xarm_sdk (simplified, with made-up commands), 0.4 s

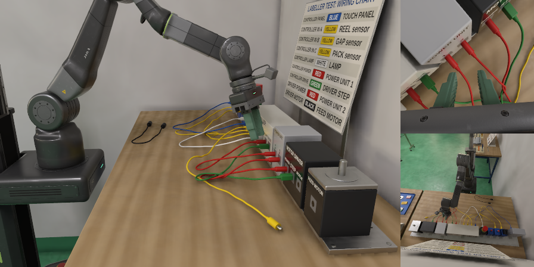R 661 -200 977, 27 -19 -94, -59 -81 0, 30. Base. Camera 455 -1025 1242, 6 95 -30, 100 -7 -1
arm.set_servo_cartesian([661.1, -200.3, 976.9, -179.8, -19.2, -36.1])
arm.set_gripper_position(233)
base.move(0.0, 0.0, 0.0)

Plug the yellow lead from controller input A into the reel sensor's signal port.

arm.set_servo_cartesian([647.7, -315.8, 975.4, -180.2, -19.6, -51.3])
base.move(0.1, 0.0, 0.0)
